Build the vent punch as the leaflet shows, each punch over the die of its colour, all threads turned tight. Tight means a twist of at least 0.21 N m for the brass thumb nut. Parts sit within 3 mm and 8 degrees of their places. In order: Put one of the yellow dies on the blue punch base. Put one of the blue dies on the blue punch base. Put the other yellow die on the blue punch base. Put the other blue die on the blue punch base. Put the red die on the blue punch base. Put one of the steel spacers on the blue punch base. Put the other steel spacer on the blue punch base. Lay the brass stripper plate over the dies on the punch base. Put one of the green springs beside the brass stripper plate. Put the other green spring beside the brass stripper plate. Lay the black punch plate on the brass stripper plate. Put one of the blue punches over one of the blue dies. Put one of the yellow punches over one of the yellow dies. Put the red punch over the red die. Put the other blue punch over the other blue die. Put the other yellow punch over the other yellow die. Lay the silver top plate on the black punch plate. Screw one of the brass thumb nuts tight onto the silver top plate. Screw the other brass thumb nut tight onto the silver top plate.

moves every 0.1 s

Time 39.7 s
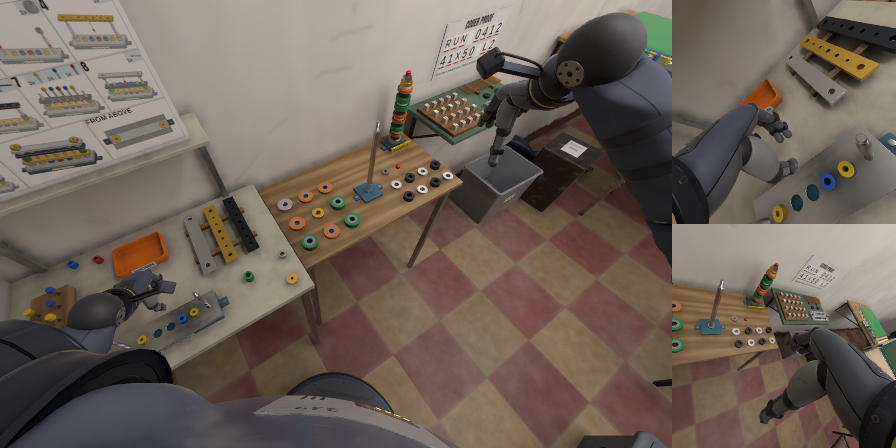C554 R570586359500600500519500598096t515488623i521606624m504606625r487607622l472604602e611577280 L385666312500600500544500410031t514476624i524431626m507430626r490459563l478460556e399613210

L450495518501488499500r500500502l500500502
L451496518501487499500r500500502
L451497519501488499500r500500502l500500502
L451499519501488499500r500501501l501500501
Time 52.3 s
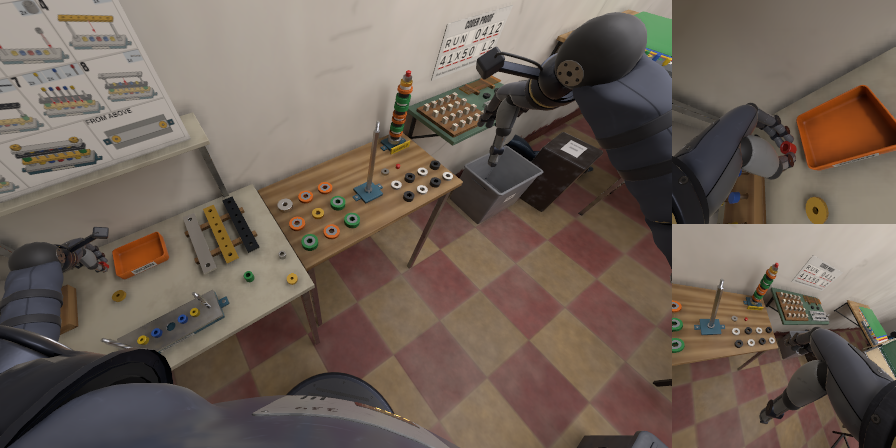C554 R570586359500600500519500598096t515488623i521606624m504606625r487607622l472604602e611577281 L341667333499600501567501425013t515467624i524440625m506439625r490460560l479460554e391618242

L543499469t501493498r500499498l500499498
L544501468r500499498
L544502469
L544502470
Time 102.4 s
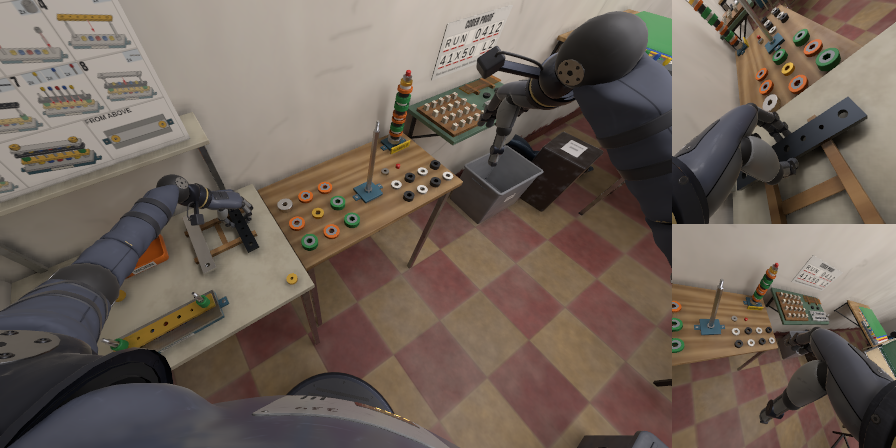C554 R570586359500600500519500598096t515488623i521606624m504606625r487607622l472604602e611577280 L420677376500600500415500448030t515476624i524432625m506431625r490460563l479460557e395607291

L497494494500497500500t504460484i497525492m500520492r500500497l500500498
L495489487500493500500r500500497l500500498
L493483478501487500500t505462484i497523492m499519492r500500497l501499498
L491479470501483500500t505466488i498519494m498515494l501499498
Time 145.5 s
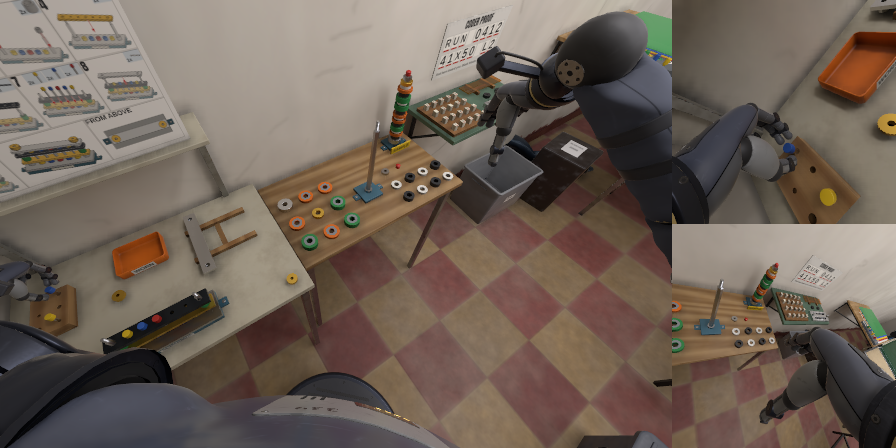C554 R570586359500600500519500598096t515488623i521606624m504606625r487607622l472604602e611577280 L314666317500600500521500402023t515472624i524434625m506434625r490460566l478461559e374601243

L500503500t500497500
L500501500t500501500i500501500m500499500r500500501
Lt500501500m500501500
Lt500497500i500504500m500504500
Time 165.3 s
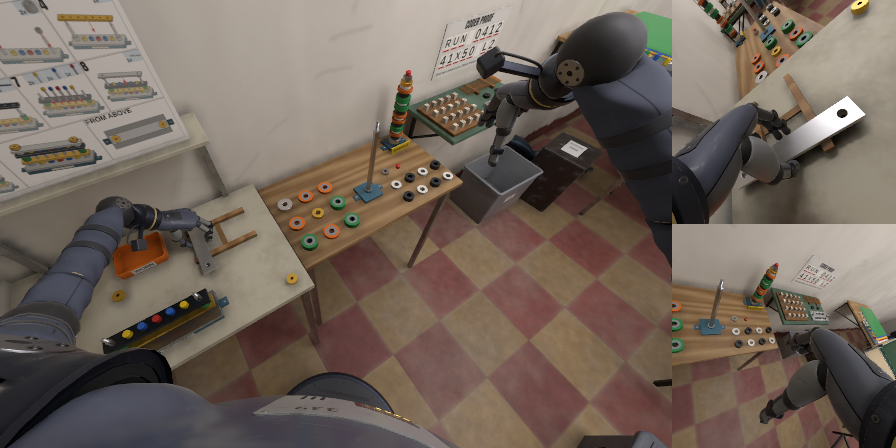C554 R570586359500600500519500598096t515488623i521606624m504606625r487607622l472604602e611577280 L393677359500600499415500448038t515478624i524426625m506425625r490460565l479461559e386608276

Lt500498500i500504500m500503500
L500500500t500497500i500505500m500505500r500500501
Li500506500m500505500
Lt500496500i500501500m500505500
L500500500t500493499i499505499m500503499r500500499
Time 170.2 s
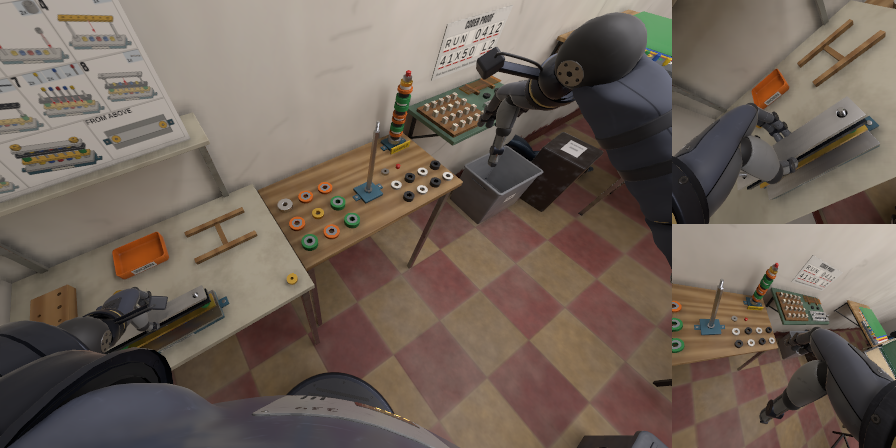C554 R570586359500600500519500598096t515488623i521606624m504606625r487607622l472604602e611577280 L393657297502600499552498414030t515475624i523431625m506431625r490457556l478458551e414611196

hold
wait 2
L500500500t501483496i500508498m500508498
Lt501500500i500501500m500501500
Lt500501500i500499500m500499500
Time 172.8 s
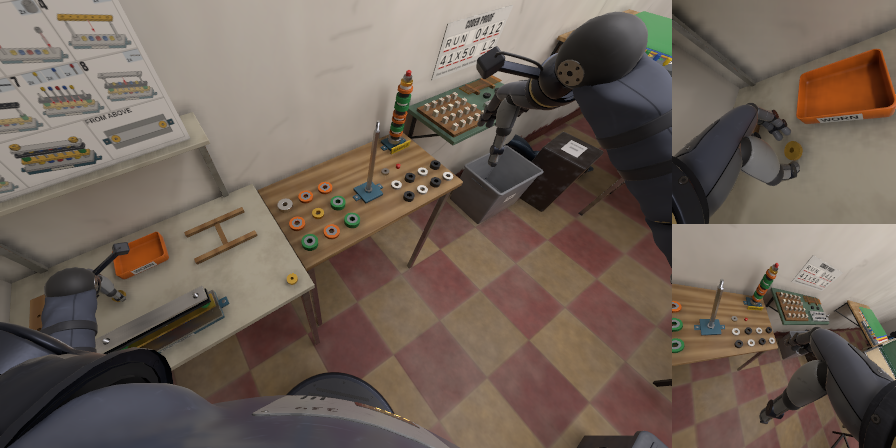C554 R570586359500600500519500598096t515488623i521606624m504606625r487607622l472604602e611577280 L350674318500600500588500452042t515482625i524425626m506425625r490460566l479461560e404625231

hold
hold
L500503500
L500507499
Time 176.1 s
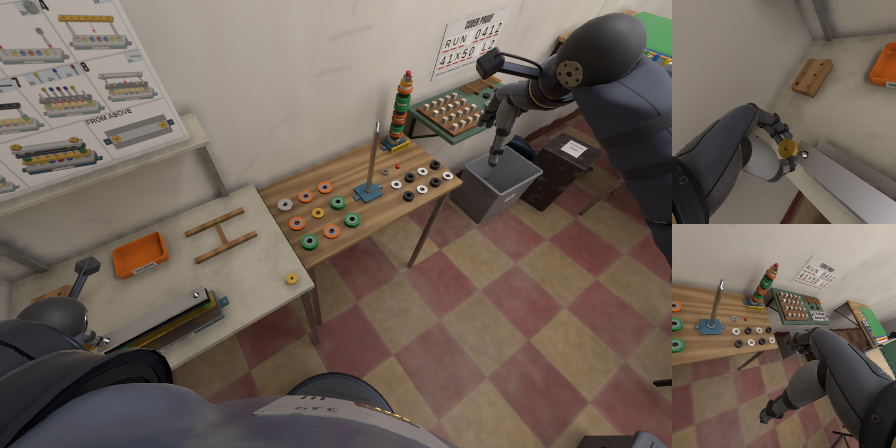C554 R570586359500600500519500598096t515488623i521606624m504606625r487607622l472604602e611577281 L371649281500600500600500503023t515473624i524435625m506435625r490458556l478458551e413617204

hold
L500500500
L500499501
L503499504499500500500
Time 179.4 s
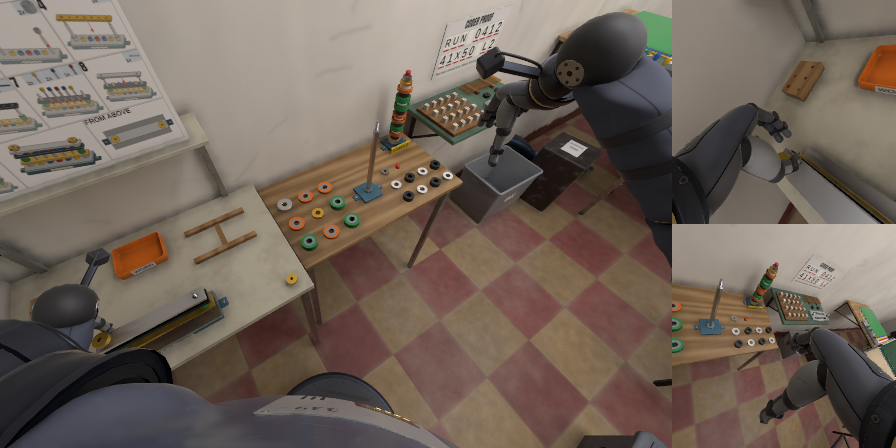C554 R570586359500600500519500598096t515488623i521606624m504606625r487607622l472604602e610577280 L369653287500600500600500503031t521476624i524430625m506429625r490458556l478458551e408618209

L508500486t495505501
L501500484t494503500
L495500484t493501500
L489500487t492497499
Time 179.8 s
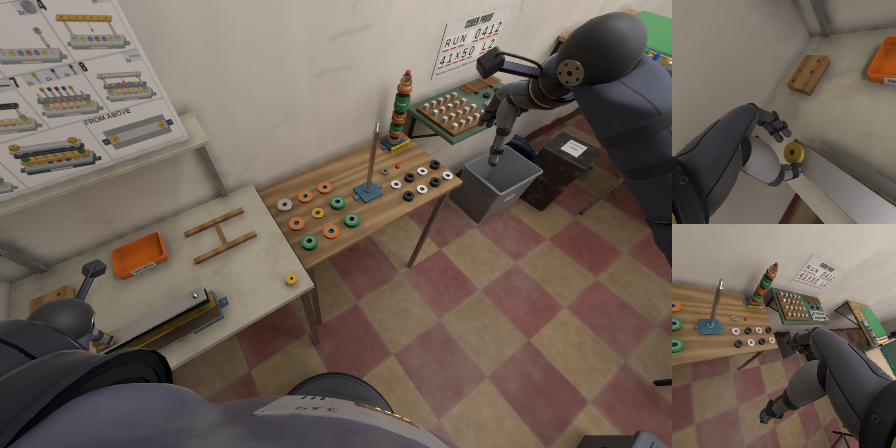C554 R570586359500600500519500598096t515488623i521606624m504606625r487607622l472604602e610577280 L370653281500600500600500503040t517484625i524429625m506429625r490458556l478458551e411616203

L484500492t494494499
L482500501t496492499
L483500508t500491499
L489500515t503491500e487502513
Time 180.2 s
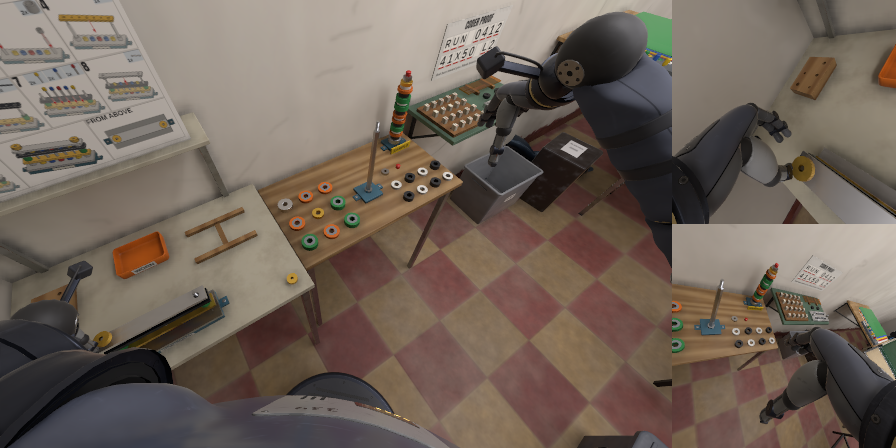C554 R570586359500600500519500598096t515488623i521606624m504606625r487607622l472604602e611577281 L364653282500600500600500503035t507479623i524429625m506429625r490458556l478458551e410615204

L496500518t507493500
L505500518t510497501
L512501515t510502501
L517501508t509508502
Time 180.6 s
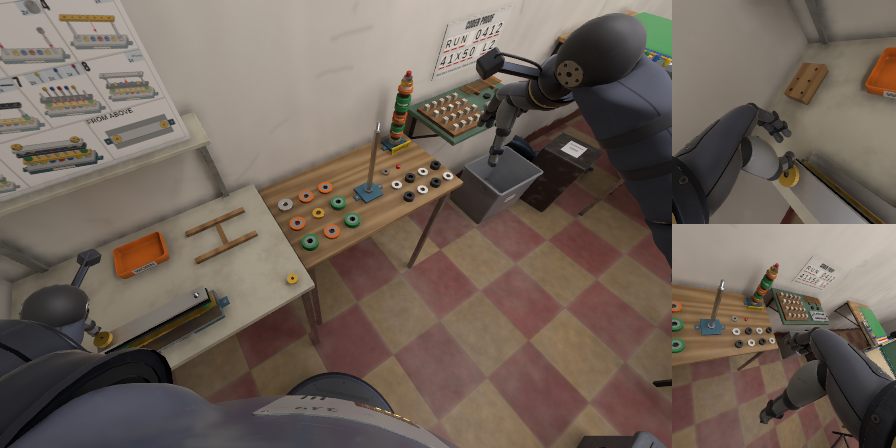C554 R570586359500600500519500598096t515488623i521606624m504606625r487607622l472604602e611577280 L366653288500600500600500503022t517466622i524429625m506429625r490458556l478458551e407617209

L518501500t505512502
L515501491t501513502
L510501485t497512501
L502500484t496507501
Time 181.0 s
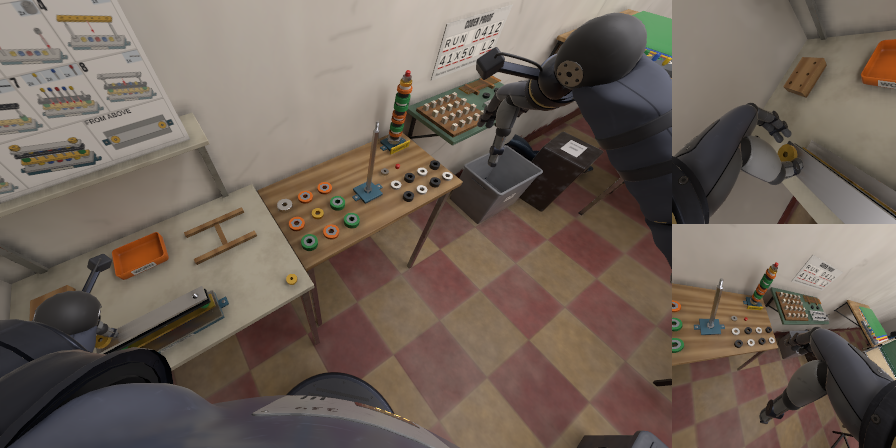C554 R570586359500600500519500598096t515488623i521606624m504606625r487607622l472604602e610577280 L371653284500600500600500503037t521481624i524429625m506429625r490458556l478458551e410617206

L495500484t494503500
L489500489t495499500e498492489
L484500494t495495499e493493495
L484500502t497494499
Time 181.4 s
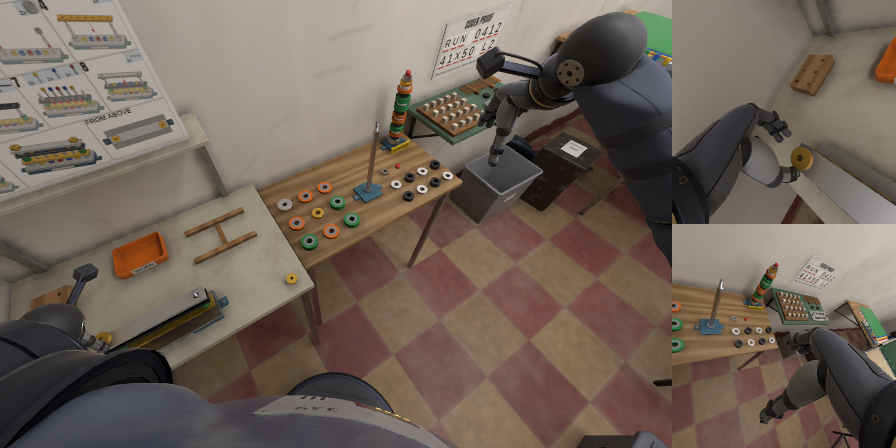C554 R570586359500600500519500598096t515488623i521606624m504606625r487607622l472604602e610577281 L366653280500600500600500503042t512487624i524429625m506429625r490458556l478458551e410614202

L485500508t500491499
L490500515t504490500
L496500519t508490500
L504500519t512493500
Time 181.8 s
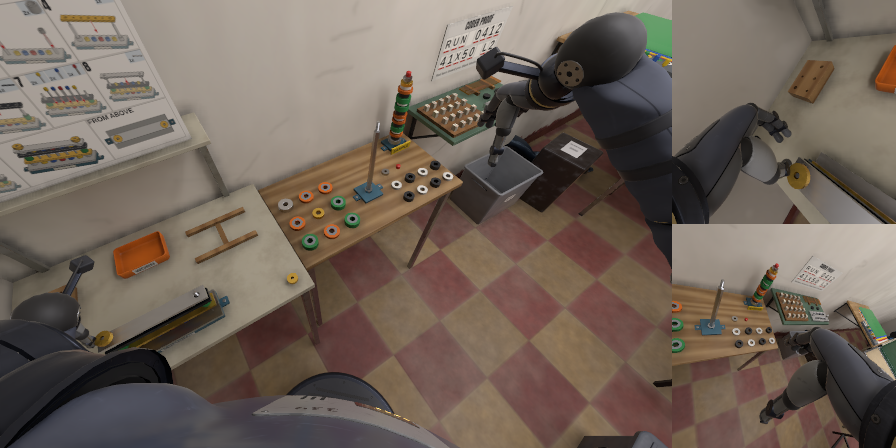C554 R570586359500600500519500598096t515488623i521606624m504606625r487607622l472604602e611577281 L363653285500600500600500503027t508471622i524429625m506429625r490458556l478458551e407615207

L512501516t513500501
L518501510t511506502
L519501501t506510502e505502499
L515501491t501511502
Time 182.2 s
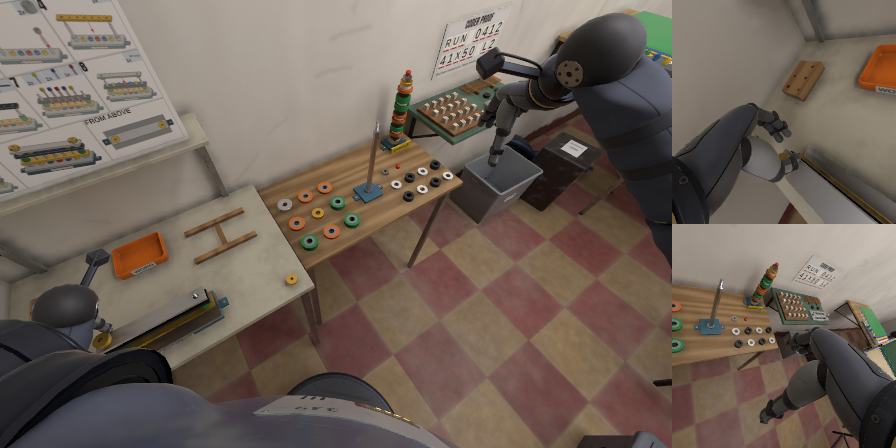C554 R570586359500600500519500598096t515488623i521606624m504606625r487607622l472604602e611577280 L369653287500600500600500503030t521474624i524429625m506429625r490458556l478458551e408617209

L510500487t498507501
L505501491t495505501
L501501496t493503501
Lt493500500
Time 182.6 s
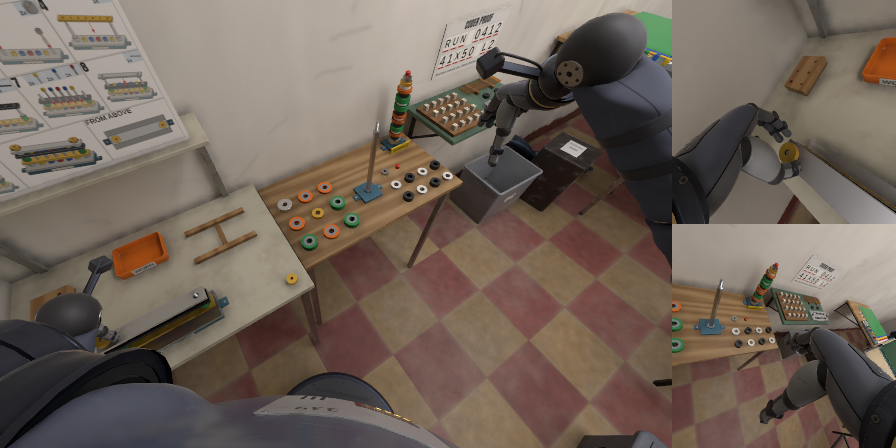C554 R570586359500600500519500598096t515488623i521606624m504606625r487607622l472604602e611577280 L371654284500600500600500503037t518482625i524429625m506429625r490458556l478458551e410616205

Lt495499500
L500500499t496498499
L497500493t497497499
L493500488t498496499
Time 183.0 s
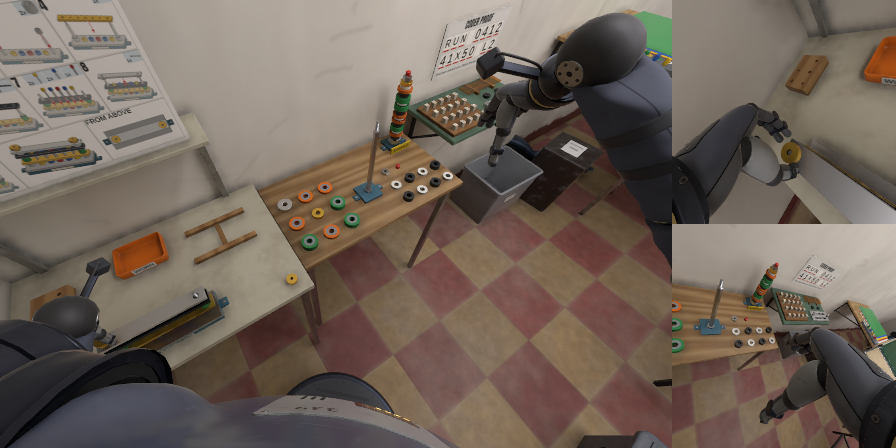C554 R570586359500600500519500598096t515488623i521606624m504606625r487607622l472604602e611577280 L370654282500600500600500503039t514483625i524429625m506429625r490458556l478458551e411616204

L488500488t499494499
L485500493t500493499
L483500501t501492499
L484500508t503492499
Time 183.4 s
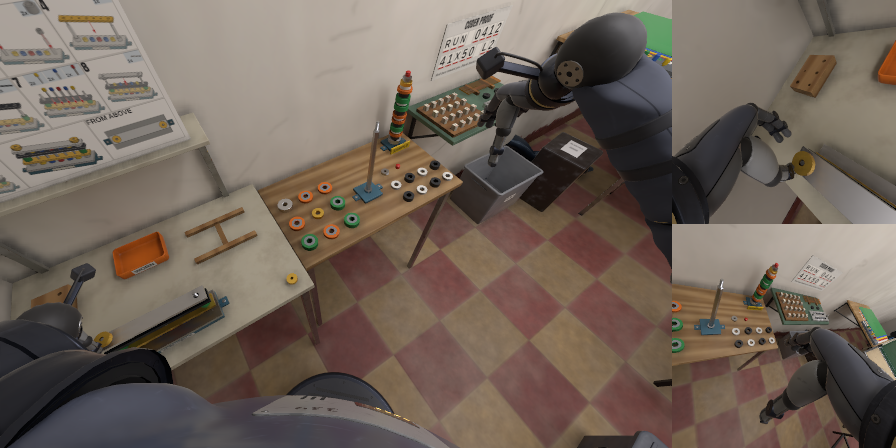C554 R570586359500600500519500598096t515488623i521606624m504606625r487607622l472604602e611577281 L365654281500600500600500503036t509480624i524429625m506429625r490458556l478458551e410614203

L490500515t505492499e487503513
L497500518t507494500
L506500518t509498501
L512501514t508504502
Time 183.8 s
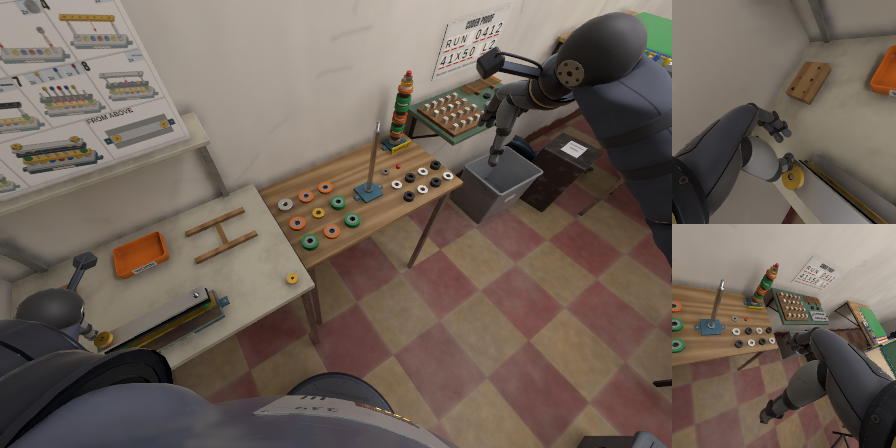C554 R570586359500600500519500598096t515488623i521606624m504606625r487607622l472604602e611577281 L364654287500600500600500503023t515467622i524429625m506429625r490458556l478458551e406616208

L517501508t507508502
L518501500t503511502
L515501491t500512502
L510500485t496510501
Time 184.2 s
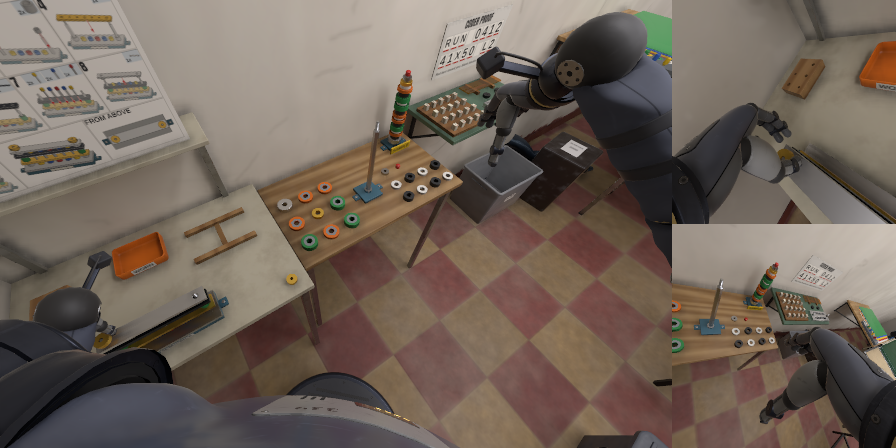C554 R570586359500600500519500598096t515488623i521606624m504606625r487607622l472604602e611577280 L370654286500600500600500503034t522478624i524429625m506429625r490458556l478458551e409617207

L502500484t495506500
L495501484t493503500e502490485
L489501488t493499500
L484500493t494495500
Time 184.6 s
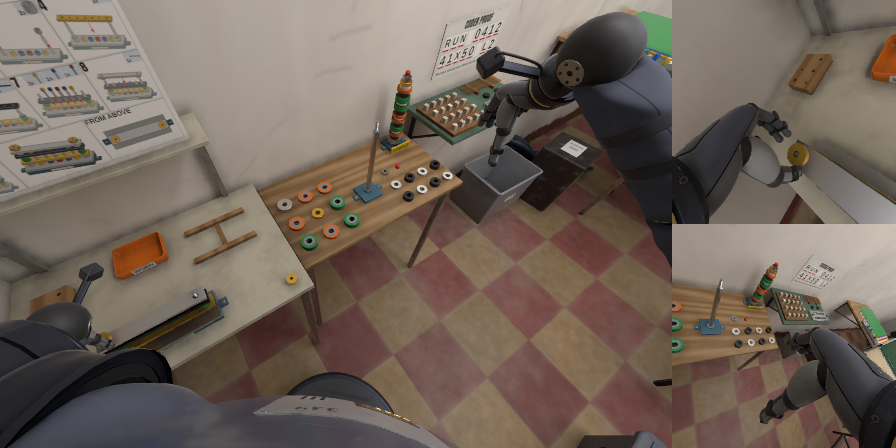C554 R570586359500600500519500598096t515488623i521606624m504606625r487607622l472604602e610577280 L368654280500600500600500503043t515488625i524429625m506429625r490458556l478458551e410614202

L483500501t496491499
L484500508t499489499
L490500515t503488499
L496499518t507489499
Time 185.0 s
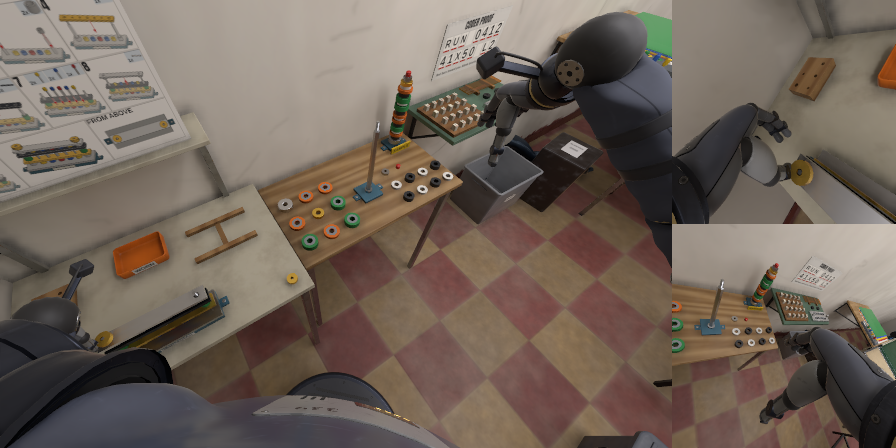C554 R570586359500600500519500598096t515488623i521606624m504606625r487607622l472604602e611577281 L363654283500600500600500503032t505476623i524429625m506429625r490458556l478458551e407614205

L504499519t511493500
L511500516t512500501
R502501501 L517501509t510506502
L519501500t506510503e504501498
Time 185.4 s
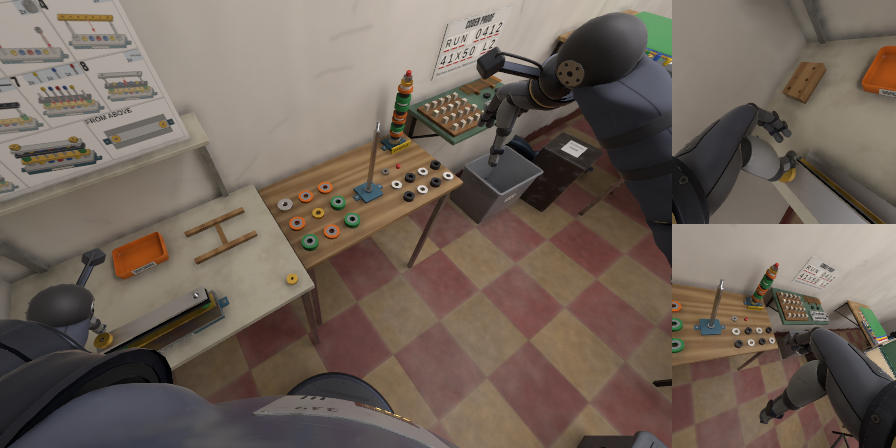C554 R570586359500600500519500598096t515488623i521606624m504606625r487607622l472604602e611577280 L368654288500600500600500503024t520468622i524429625m506429625r490458556l478458551e407617209

L516501491t502512503
R499499499 L510501487t498512502
R499499499 L505500490t495508501
L501500496t493504500
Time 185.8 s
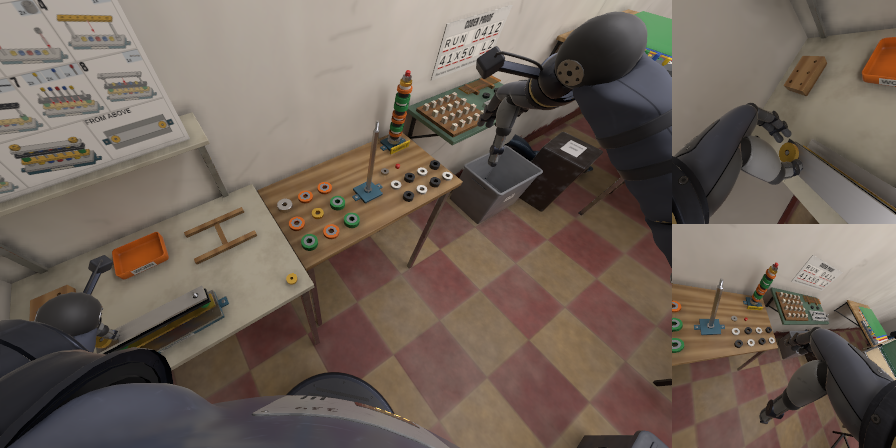C554 R570586359500600500519500598096t515488623i521606624m504606625r487607622l472604602e611577281 L371654284500600500600500503037t519481625i524429625m506429625r490458556l478458551e409616205

Lt494500500
Lt497497499r500501502l500501501
L501500500t499495499
L505499500t499495499l500500501
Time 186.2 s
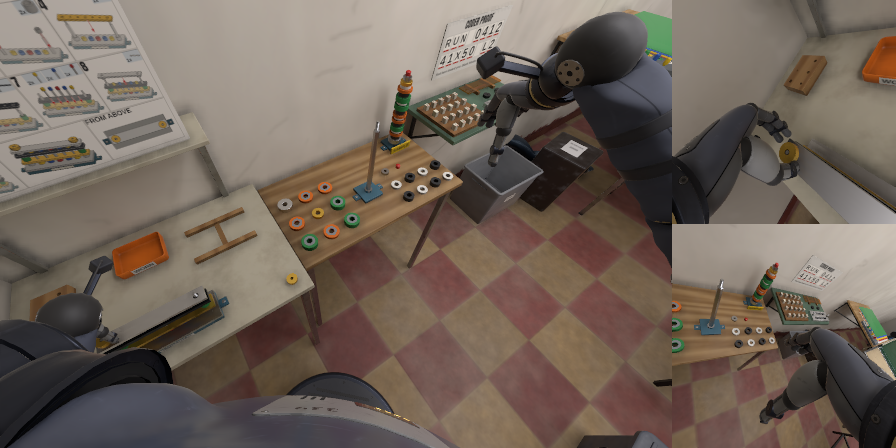C554 R570586359500600500519500598096t515488623i521606624m504606625r487607622l472604602e611577280 L372654284500600500600500503036t516480624i524429625m506429625r490459558l478459552e409616205

L508498500t499495499r500500501l501500501
L506499501t499497500
Lt500500501m500499500r500501504l501501504
L500500500r500501504l500501503
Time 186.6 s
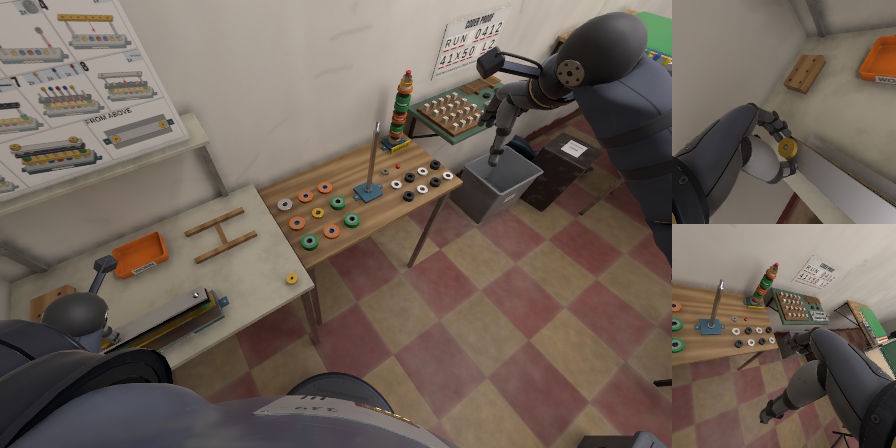C554 R570586359500600500519500598096t515488623i521606624m504606625r487607622l472604602e611577280 L374654284500600500600500503033t515477624i524429625m506429625r490460560l479460554e410616205

Lr500500504
Lt500495500i500504500m500504500r500500505l500501505
Lt500494500i500505500m500510500
Lt500494500i500505500m500504500
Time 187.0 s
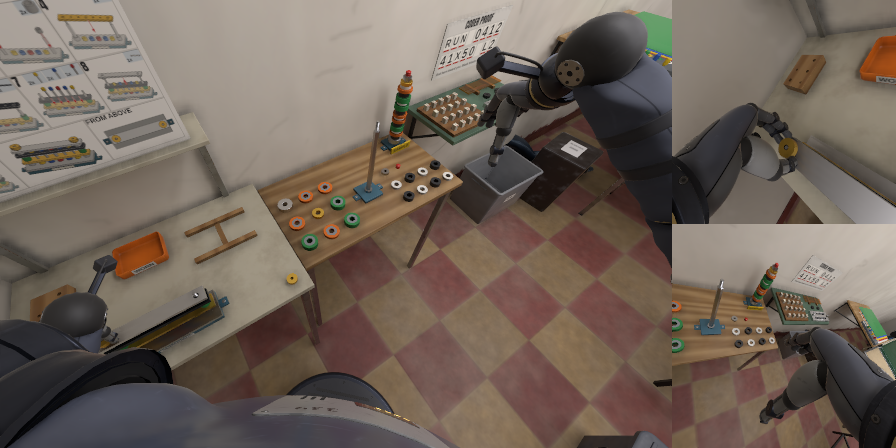C554 R570586359500600500519500598096t515488623i521606624m504606625r487607622l472604602e611577280 L373653284500600500600500503025t515473625i524433625m506433626r490460566l478461559e410616205

Lt500495500i500505500m500499500
Lt501492498i499503499m500504498l501500500
Lt502477492i498510497m500513495r500500497l501500498
L500500500500502500500t503470488i498514495m500517494
L500500500500511500500r500500497l501500497
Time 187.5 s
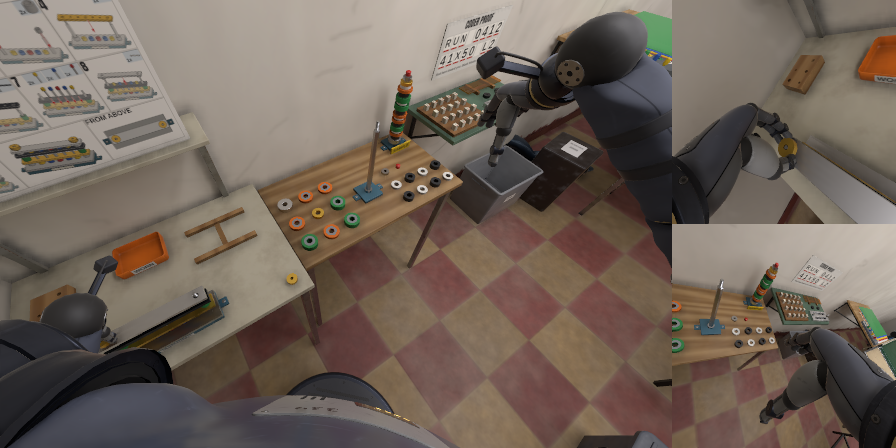C554 R570586359500600500519500598096t515488623i521606624m504606625r487607622l472604602e611577280 L374654284500600500600500500021t515470624i524435625m507434625r490460564l479461558e410616205

L500500500500523500500t503471488i498515495m499517493r500500497
L500500499500537500500r500500497l501500497
L500500499500547499500i498514496r500500497e495459463
L500500499500551499500e504467469
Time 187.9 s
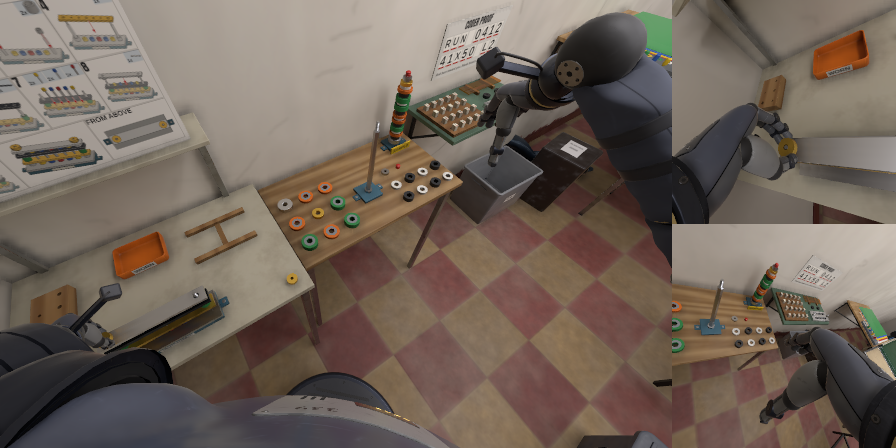C554 R570586359500600500519500598096t515488623i521606624m504606625r487607622l472604602e611577281 L374654284501600499583499445020t516470624i524435625m506434625r490460560l480461555e406603193

L500500499501551500500t502468486i498516495m499518493r500499497l500500498e501471477
L500500499502546500500t502465484i497518494m499519492l500500498e490471485
L500500500501540500500m500520492r500499498e478468493
L499500500500537500500t502467485i497517494m500519492r499499498l500499499e478476500
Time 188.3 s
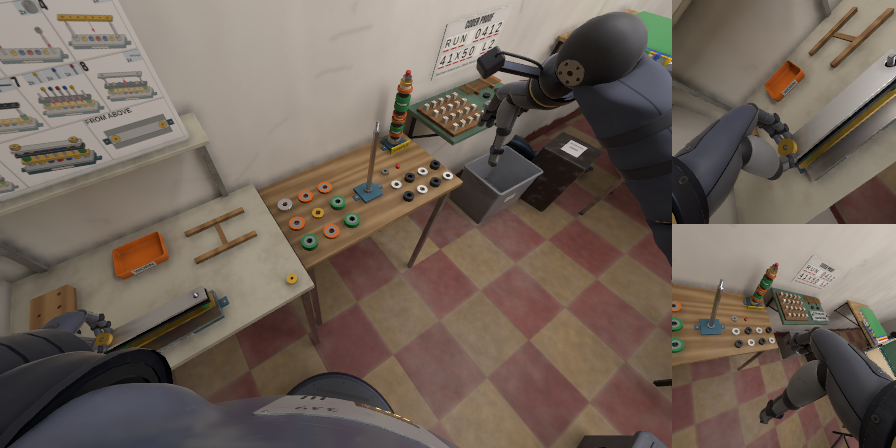C554 R570586359500600500519500598096t515488623i521606624m504606625r487607622l472604602e611577280 L373654284500600499532499405020t516470624i523435625m506434625r491459558l479461553e402590186

L499500500500536499500t501468485i498516494m500518492l500499499e483488505
L499500500501537499500t500472489i498513496m500515494l500499499e484495508
L499500500500540500500r500499499l500499499e486507514
L499500500500544500500e491525522
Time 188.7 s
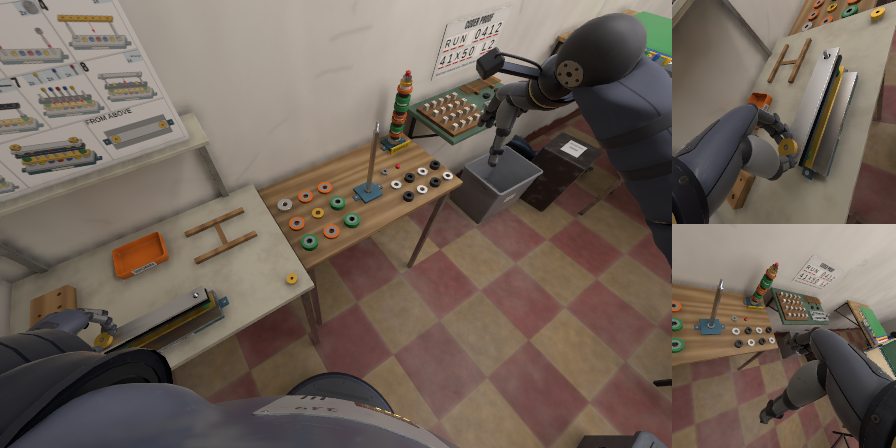C554 R570586359500600500519500598096t515488623i521606624m504606625r487607622l472604602e611577280 L373654284499600499476499403020t517470624i524435625m506435625r490458556l478459551e395588189

L499500500500549500500t499474490r500498499l500499499e493537531
L499500501500552499500e491539541
L500500501500553499500t498475490i499512496m500514494e481525543
L500500501499553500500
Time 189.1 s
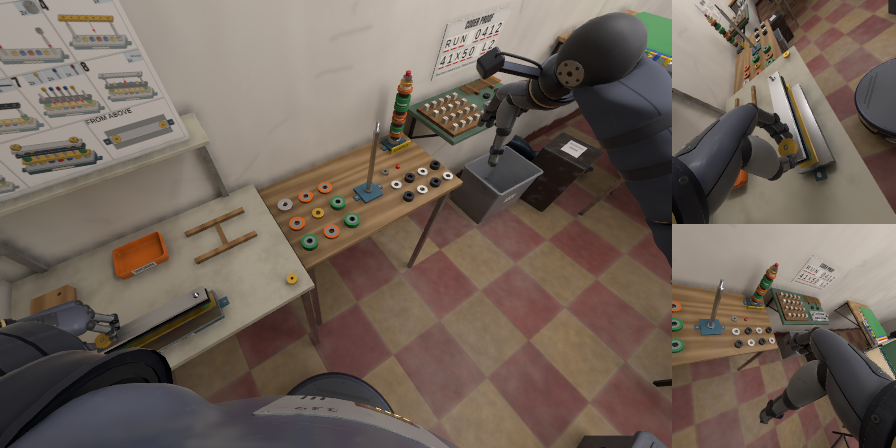C554 R570586359500600500519500598096t515488623i521606624m504606625r487607622l472604602e611577280 L373654284500600501416501446020t517471624i524435625m507435625r490457556l478458551e391601204

L500500501499553500500t498473490i498513496
L500500501499554500500t498470488i498514495m499515494
L500500501499551500500t497469487m499515494e467477535
L500500500499541500500
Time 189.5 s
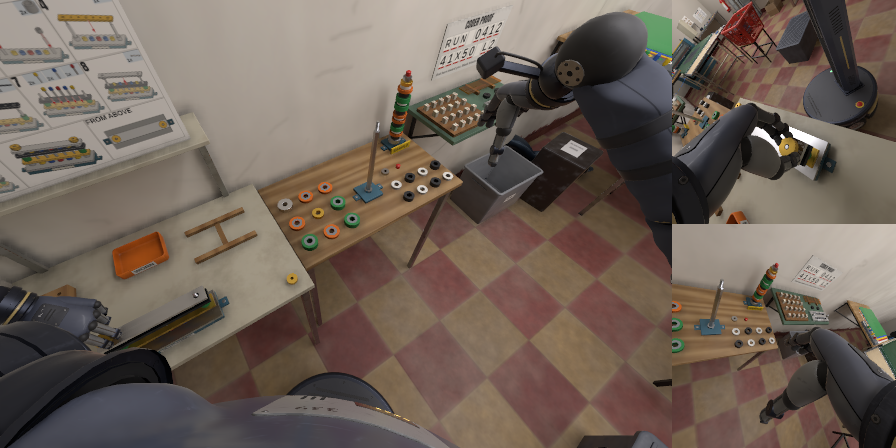C554 R570586359500600500519500598096t515488623i521606624m504606625r487607622l472604602e611577280 L373654285500600501402500518019t522470624i525435625m506437625r490457556l478458551e376594219

L500499499499531500500t492470488i497515495
L500499499499527500500m500513495
L500500499499523501500t489471488
L500500500500513501500
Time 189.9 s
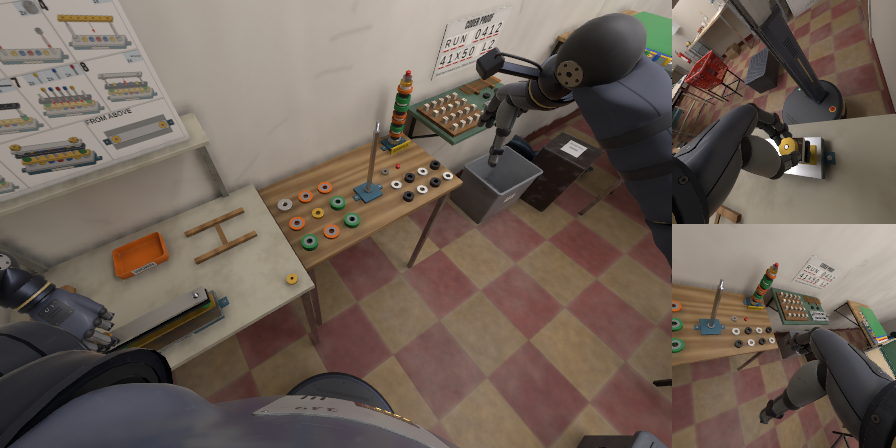C554 R570586359500600500519500598096t515488623i521606624m504606625r487607622l472604602e611577280 L373654284500600500414500551019t523469624i523434625m505437625r490457556l478458551e370589227

Lt487472488m501512495
Lt486473488m501511495
Lt485473488i499515495
Lt492482494i499510497m500507497
Lt497496499i500502499m500502499
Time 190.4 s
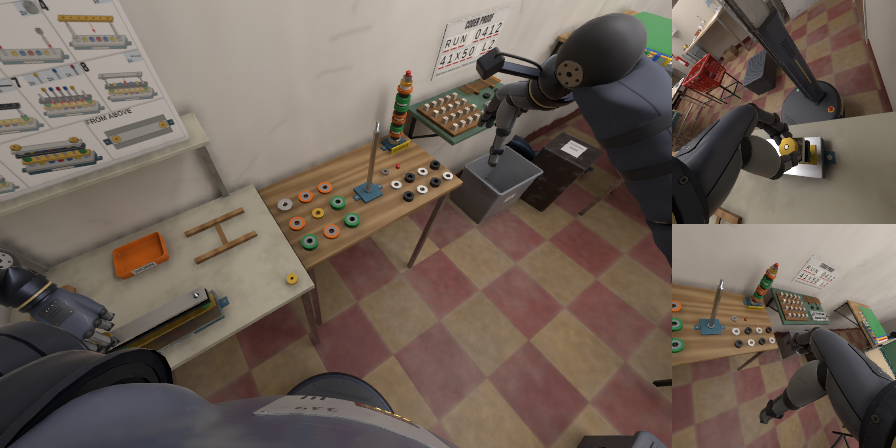C554 R570586359500600500519500598096t515488623i521606624m504606625r487607622l472604602e611577280 L373654285500600500414500551019t523470624i524434625m505437625r490457556l478458551e370589227

Lt500501500i500499500m500499500
Lt500502500i500498500m500498500
Lt499503500i500497500m500497500
Lt498506500i500495500m500495500r500501501l500500501
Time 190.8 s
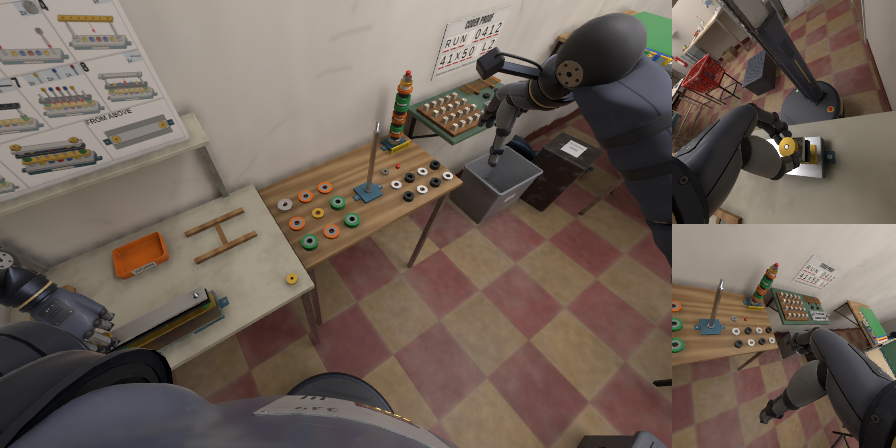C554 R570586359500600500519500598096t515488623i521606624m504606625r487607622l472604602e611577280 L373654285500600500414500552025t524472624i524431625m505434625r490457556l478458551e370589227

Lt494507500m501494500r500502504l500501504
Lt493504500i500499500m501496500l501503504
L500500500500497500500i500501500r500501506l501501504
L500500500500487500500t497500500
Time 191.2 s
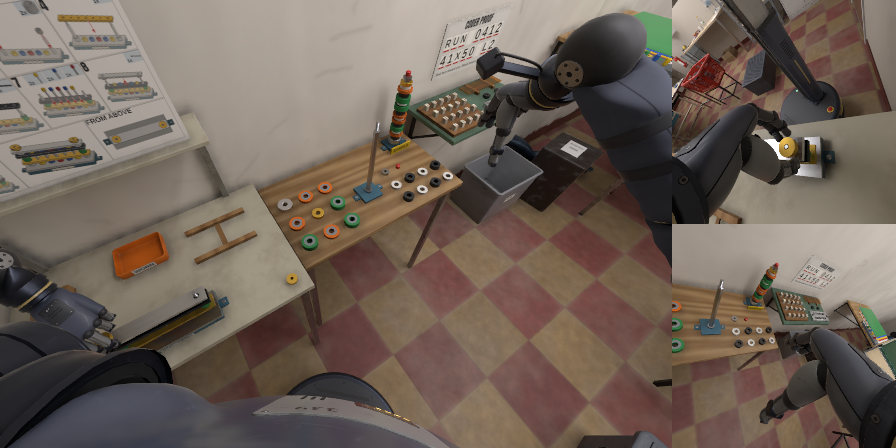C554 R570586359500600500519500598096t515488623i521606624m504606625r487607622l472604602e611577280 L373654285500600500414500551035t517478624i524428625m506428625r490459560l478461555e370589227

L500500499500476500500t498500500r500500504l500500502
L500499499500467500500l500500502e513510479
L500499499500462500500r500500502
L500500499501460500500l500500502
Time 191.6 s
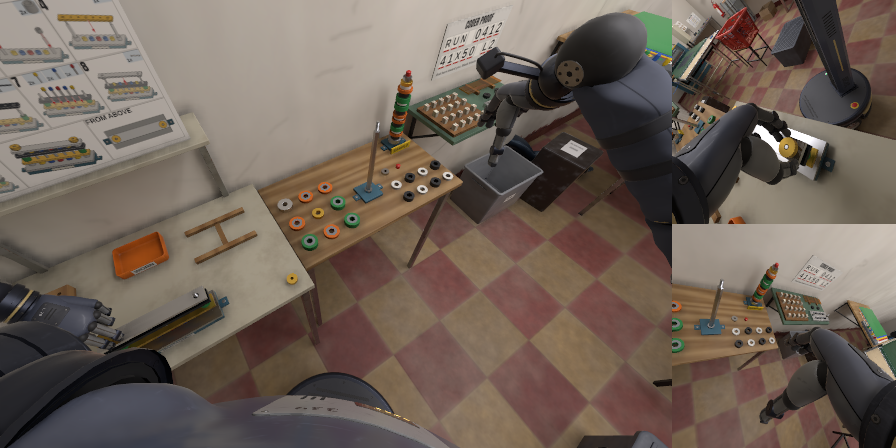C554 R570586359500600500519500598096t515488623i521606624m504606625r487607622l472604602e611577280 L373654284500600499400500507035t515478624i524429625m506428625r490459564l478460558e376593219

L500500499501462500500r500501501
L500500500500467500500r500501501
L501500500500475500500l501500501
L501500500500487500500
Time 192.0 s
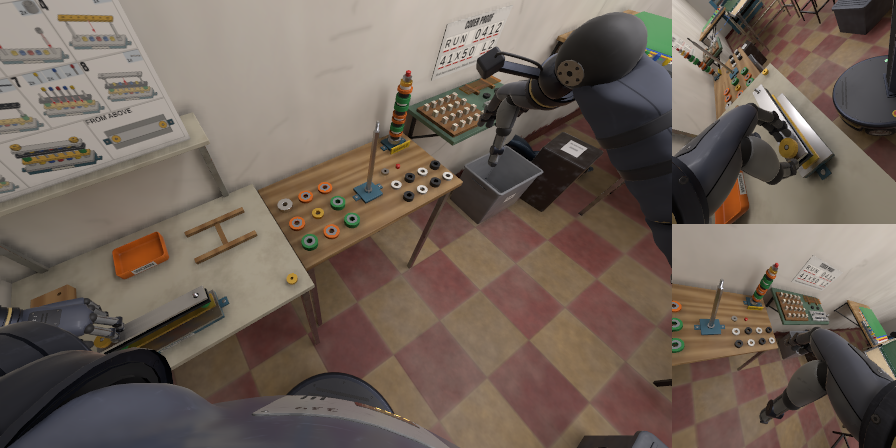C554 R570586359500600500519500598096t515488623i521606624m504606625r487607622l472604602e611577281 L373654284500600500409500459035t515478624i524429625m506428625r490460566l478460559e385598209

Ll501501501
L499500500
Lt500495500i500505500m500505500
Lt500490500m500510500
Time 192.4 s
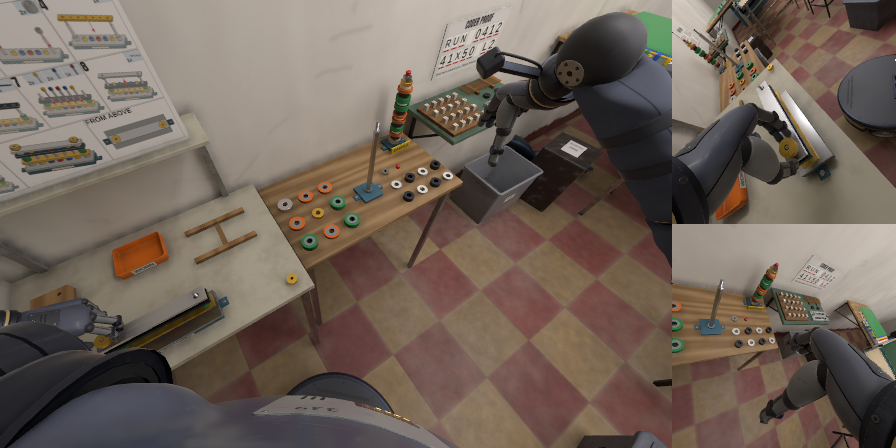C554 R570586359500600500519500598096t515488623i521606624m504606625r487607622l472604602e611577280 L373654284500600500410500456032t515477624i524430625m506430625r490460566l479461560e385599208

Lt500496500i500505500m500505500
Lt500501500i500505500m500502500
Lt500496499i500502499m500502499
Lt502479494i499509497m500510496r500499498l500500498
Lt503468488i498514495m499515493r500500497
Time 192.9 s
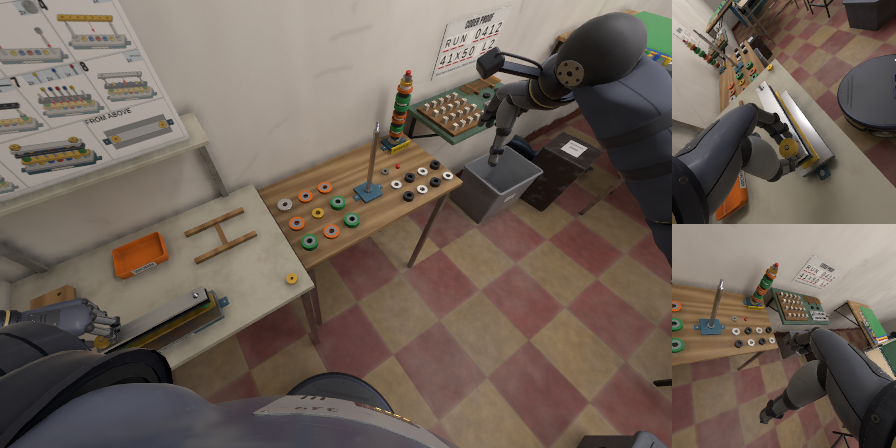C554 R570586359500600500519500598096t515488623i521606624m504606625r487607622l472604602e611577280 L373654284500600500410500457023t515472624i524434625m506435625r490460565l479461560e385599209

Lr500500497l501500497
L501500500500503500500t504470488i498515495m499515494r500500497
L501500500500513500500t505468486i497517494m500517493r500500497l501499497
L501500500500522500500t505466485r500500497
